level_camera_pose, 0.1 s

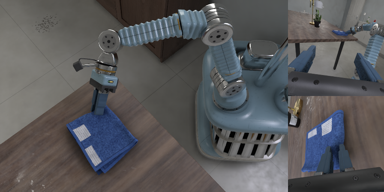R -153 798 338, -23 60 -76, -55 57 61, 18. L 633 669 294, -99 7 -16, -16 -5 99, 94. Camera 1575, 0 90 44, 100 0 0
R462699335477560424445557561018 L658667323401507484484495599094

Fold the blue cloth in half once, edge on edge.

R462701335477560424446557561013
